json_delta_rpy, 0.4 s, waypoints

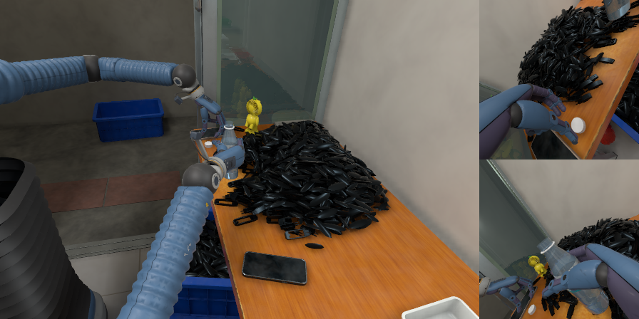R 758 76 164, -3 98 -19, 100 3 1, 21, tips 15 22 147, 22 63 141, 6 54 142, -11 63 137. L 761 344 58, -3 1 -100, -94 34 4, 45, tips 15 -13 145, 23 -73 142, 6 -73 141, -9 -32 70. Camera 595 -707 617, 23 81 -54, 97 -24 5

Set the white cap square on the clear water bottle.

{"right": {"position": {"x": 0.0, "y": -0.2, "z": 0.4}, "rotation": {"roll": -0.1, "pitch": -0.1, "yaw": 0.0}, "grip": 0.06, "thumb": {"thumb_x": 1.0, "thumb_y": 20.0, "thumb_z": -2.0}, "index": {"index_x": -1.2, "index_y": -11.8, "index_z": -3.7}, "middle": {"middle_x": 0.0, "middle_y": -3.0, "middle_z": -1.0}, "ring": {"ring_x": 0.5, "ring_y": -6.1, "ring_z": -2.1}}, "left": {"position": {"x": -3.7, "y": -3.1, "z": -44.0}, "rotation": {"roll": 0.0, "pitch": -0.1, "yaw": 0.0}, "grip": 0.42, "thumb": {"thumb_x": 0.2, "thumb_y": 4.1, "thumb_z": -1.0}, "index": {"index_x": 0.0, "index_y": -0.4, "index_z": 0.5}, "middle": {"middle_x": 0.0, "middle_y": -0.3, "middle_z": 0.5}, "ring": {"ring_x": 0.0, "ring_y": 0.0, "ring_z": 1.3}}}
